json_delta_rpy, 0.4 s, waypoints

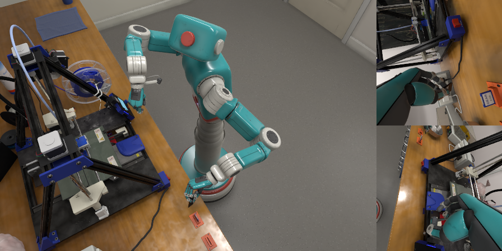R 311 78 179, -15 -17 -97, 52 82 -23, 6, tips 11 20 72, 11 42 73, 4 28 49, -7 27 43, -14 25 39. L 244 424 101, 46 55 -70, -85 50 -17, 0, tips 10 -27 82, 15 -36 80, 1 -33 80, -7 -26 44, -14 -26 40. Camera 339 696 921, -17 -55 -82, -95 31 -1

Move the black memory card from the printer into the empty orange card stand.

{"right": {"position": {"x": -0.2, "y": 0.0, "z": 0.4}, "thumb": {"thumb_x": -0.1, "thumb_y": -0.1, "thumb_z": 0.0}, "index": {"index_x": 0.2, "index_y": -0.5, "index_z": -0.5}, "middle": {"middle_x": 0.0, "middle_y": 0.2, "middle_z": -0.7}, "ring": {"ring_x": -0.1, "ring_y": 0.0, "ring_z": -0.5}, "little": {"little_x": -0.1, "little_y": -0.6, "little_z": -0.2}}, "left": {"position": {"x": -15.5, "y": 87.4, "z": -24.1}, "rotation": {"roll": 1.0, "pitch": 10.7, "yaw": 26.7}, "thumb": {"thumb_x": -1.0, "thumb_y": -11.0, "thumb_z": -4.6}, "index": {"index_x": -0.7, "index_y": 5.3, "index_z": -2.5}, "middle": {"middle_x": 1.5, "middle_y": 5.6, "middle_z": -3.3}, "little": {"little_x": 0.3, "little_y": -0.1, "little_z": 0.1}}}
